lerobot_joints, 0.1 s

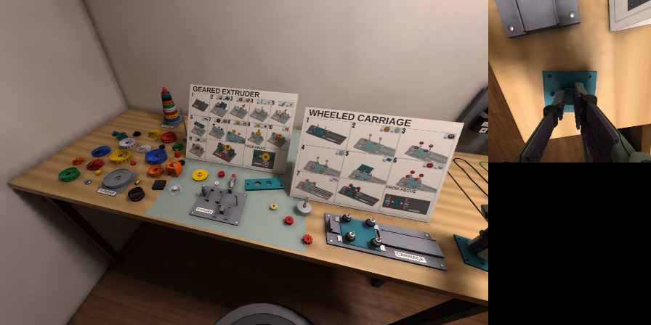R joints 85 98 -90 60 -83 93 -103, 608 -531 30, 0 0 -100, 98 -19 0, 13. Torso joints 604. Base. Camera 238 21 522, 73 18 -65, 24 -97 0
{"j1.pos": 84.7, "j2.pos": 97.5, "j3.pos": -90.1, "j4.pos": 60.3, "j5.pos": -83.4, "j6.pos": 93.4, "j7.pos": -103.1, "grip.pos": 11, "t1.pos": 604.3, "forward.pos": 0.0, "left.pos": 0.0, "turn_left.pos": 0.0}

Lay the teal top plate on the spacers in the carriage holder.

{"j1.pos": 84.6, "j2.pos": 97.8, "j3.pos": -90.0, "j4.pos": 60.1, "j5.pos": -83.2, "j6.pos": 93.7, "j7.pos": -103.2, "grip.pos": 6, "t1.pos": 604.3, "forward.pos": 0.0, "left.pos": 0.1, "turn_left.pos": 0.0}
